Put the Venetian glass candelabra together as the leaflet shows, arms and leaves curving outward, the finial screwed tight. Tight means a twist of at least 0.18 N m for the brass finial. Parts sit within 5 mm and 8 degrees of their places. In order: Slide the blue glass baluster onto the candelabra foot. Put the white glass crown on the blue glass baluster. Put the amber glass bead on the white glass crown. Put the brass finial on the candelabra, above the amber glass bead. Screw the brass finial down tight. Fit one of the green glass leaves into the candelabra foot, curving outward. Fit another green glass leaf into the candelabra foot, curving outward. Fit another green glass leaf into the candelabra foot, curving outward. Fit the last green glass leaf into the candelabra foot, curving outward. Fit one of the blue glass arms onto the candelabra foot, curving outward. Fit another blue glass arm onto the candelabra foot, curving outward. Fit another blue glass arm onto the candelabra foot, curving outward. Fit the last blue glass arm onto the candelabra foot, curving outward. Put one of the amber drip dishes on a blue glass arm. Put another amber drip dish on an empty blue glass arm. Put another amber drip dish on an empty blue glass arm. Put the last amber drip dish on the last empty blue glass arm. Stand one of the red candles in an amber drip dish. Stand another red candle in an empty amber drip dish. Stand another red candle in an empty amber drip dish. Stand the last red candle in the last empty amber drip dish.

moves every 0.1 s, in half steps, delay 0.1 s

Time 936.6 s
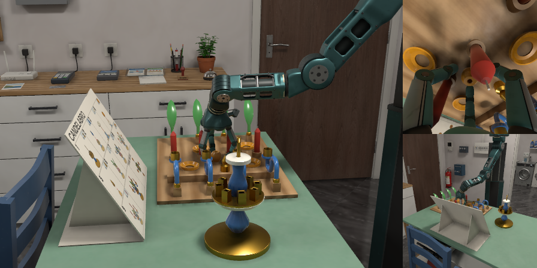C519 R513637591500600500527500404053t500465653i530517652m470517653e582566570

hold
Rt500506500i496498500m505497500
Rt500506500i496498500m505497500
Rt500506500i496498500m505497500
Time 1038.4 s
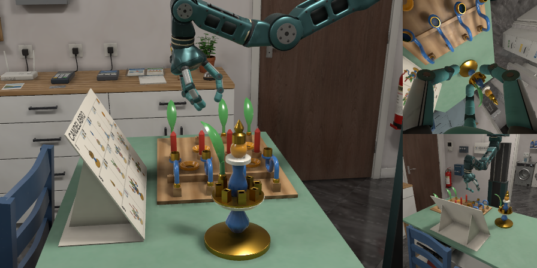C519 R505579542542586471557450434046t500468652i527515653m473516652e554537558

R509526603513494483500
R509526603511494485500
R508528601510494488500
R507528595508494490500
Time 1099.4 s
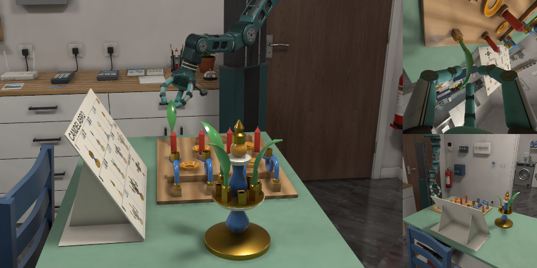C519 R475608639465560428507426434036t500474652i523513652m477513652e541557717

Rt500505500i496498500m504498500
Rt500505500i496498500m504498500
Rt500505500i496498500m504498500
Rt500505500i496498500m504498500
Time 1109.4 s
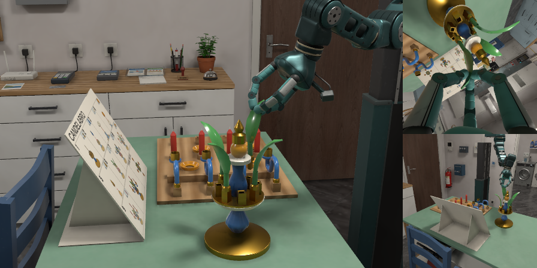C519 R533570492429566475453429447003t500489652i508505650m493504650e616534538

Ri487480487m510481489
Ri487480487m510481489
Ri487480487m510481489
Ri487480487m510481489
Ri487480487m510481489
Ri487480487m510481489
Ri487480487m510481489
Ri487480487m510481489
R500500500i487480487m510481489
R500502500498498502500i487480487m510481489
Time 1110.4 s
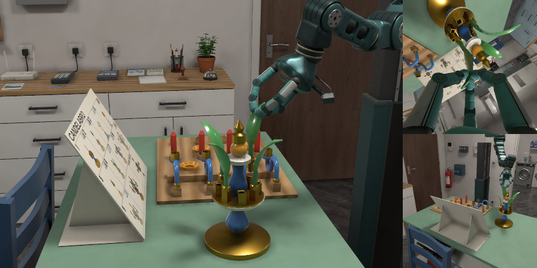C519 R533572492429566475453429448003t500489652i508505650m493504650e616535538

R500508500499498504500i487480487m510481489
R500512502i487480487m510481489
R500514500i487480487m510481489
R500514500i487480487m510481489
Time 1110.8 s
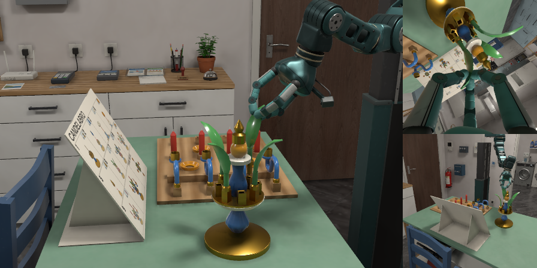C519 R533573492428564474455428448003t500489652i508505650m493504650e617536539

R502514500i487480487m510481489
R502514500i487480487m510481489
R500518500i487480487m510481489
R500522500i487480487m510481489
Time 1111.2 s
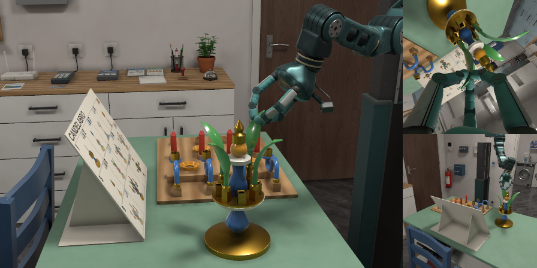C519 R533576492428565474454428448003t500489652i508505650m493504650e617537539

R500522502i487480487m510481489
R502518500i487480487m510481489
R500510500i487480487m510481489
Ri487480487m510481489
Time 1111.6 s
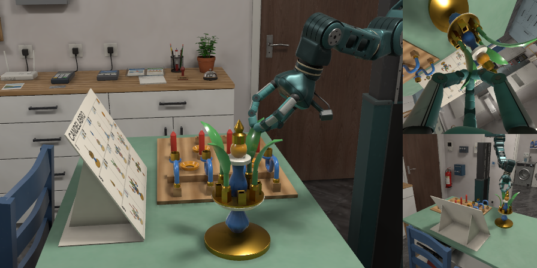C519 R533581492428565474454428448003t500489652i508505650m493504650e618538539

Ri487480487m510481489
Ri487480487m510481489
Rt500524484i487488491m510489492
Rt500509496i497494498m503495498
R502500500500498500500t500499500i501500500m499500500
Rt500499500i501501500
R500502500500500500500t500499499i502501499m498501499
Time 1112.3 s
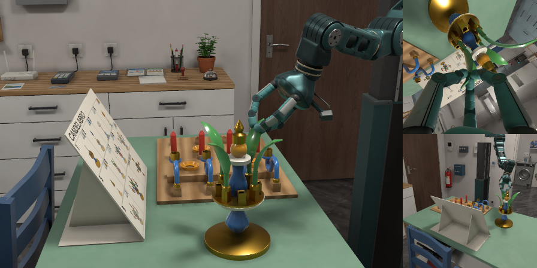C519 R533580492428564473455428447006t500486653i509505651m492505650e618538539

Rt500499499i502501500m498501500
Rt500495499i506503500m494503500
Rt500488500i513508502m486508502
R502498502t500485500i517510501m485509502
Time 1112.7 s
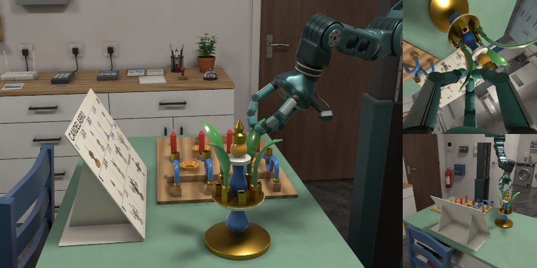C519 R533581492428565473455428447013t500483652i512507650m488507650e618538540

R512486516t500489501i512507502
R523472530i506503501
R530462541t500499500
R530462541498502500500
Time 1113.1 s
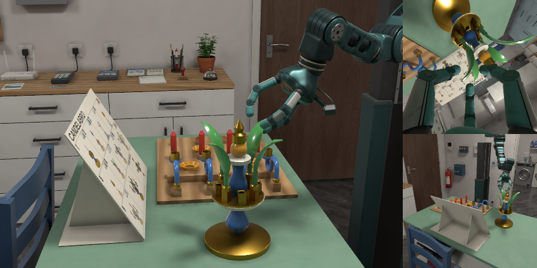C519 R536577496428564473455428447043t500470653i526515652m475514652e619543541

R514474534493512497500
R497486525485520497500
R488496521481526496500
R488502521480528494500
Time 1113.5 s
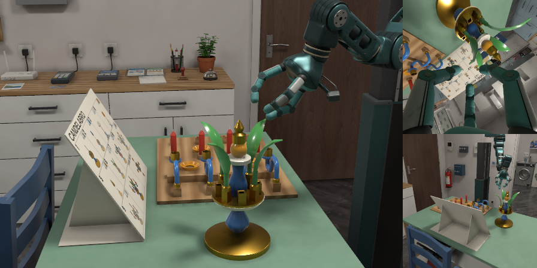C519 R538572503427563475450425457043t500470652i526515652m475515652e621548545

R489504523480530492500
R491506525479530490500
R493508524481530490500
R493508522481530490500
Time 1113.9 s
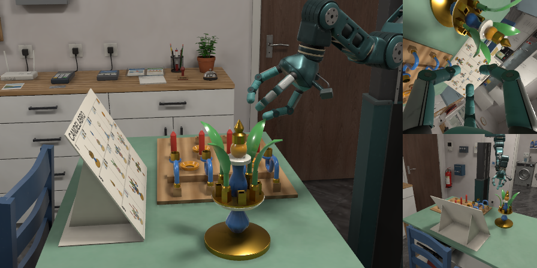C519 R536573508426565482438424480043t500470652i526515652m475515652e619548548

R493508522482530492500
R493508522481530490500
R497510521481530490500
R497510521483530489500
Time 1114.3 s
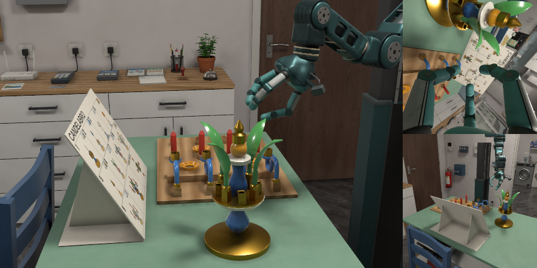C519 R535575512427568490431427504043t500470652i526515652m475515652e617548551

R499512523483528487500
R499510521483528487500
R500512520483528487500
R502512518485528487500
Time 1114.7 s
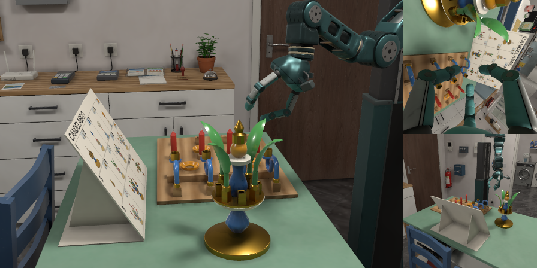C519 R535578517432573496429435527043t500470652i526515652m475515652e616548553

R503510516487522489500
R503506512490518492500
R503504505495510495500
hold
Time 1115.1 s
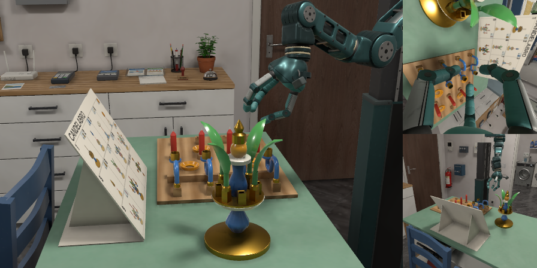C519 R535580520437578500430443544043t500470652i526515652m475515652e615548556

hold
hold
B501500498
B504500491
B508500480
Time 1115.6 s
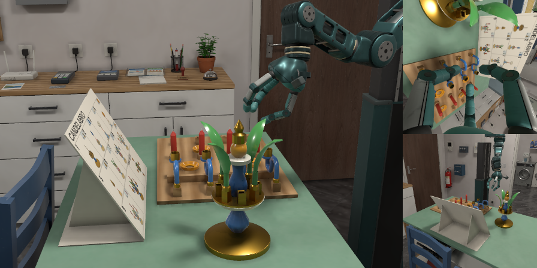C519 R535580520437578500430444544043t500470652i526515652m475515652e614548556

R498500500 B512500469
B516499458
B520499449
B523499441
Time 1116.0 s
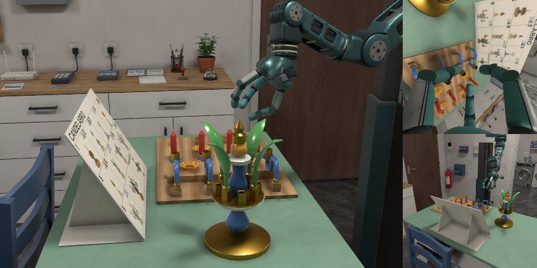C519 R527580529437578506435444551043t500470652i526515652m475515652e610548556

R498500500 B526499435
B528498427
B530498422
B532498419
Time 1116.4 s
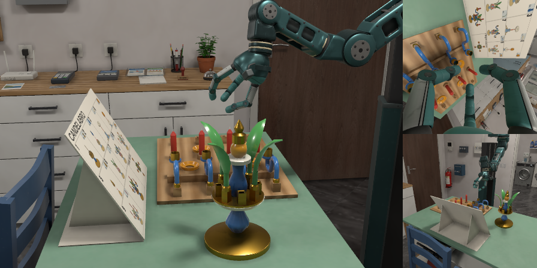C519 R515580549440578518446444562043t500470652i526515652m475515652e602548559

B533498418
R500502500 B533497415
B532497415
B532497418
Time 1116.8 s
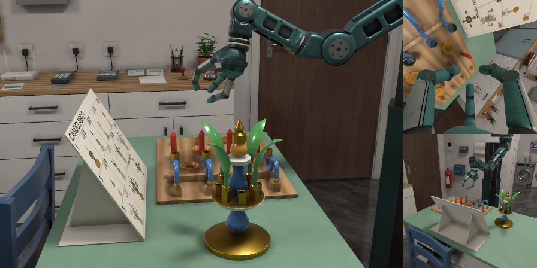C519 R505580575446578532462444574043t500470652i526515652m475515652e592548564

B531498423
B529498428
B526498433
B523498440
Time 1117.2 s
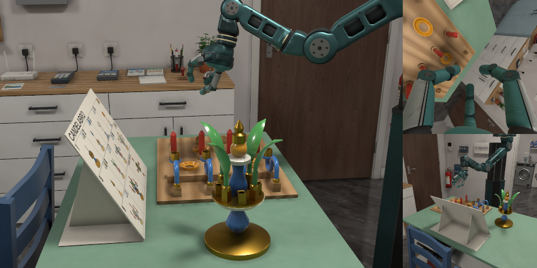C519 R501580600454578543479444580043t500470652i526515652m475515652e584548571

B519498449
B516499459
R502498500 B512499469
B508499479
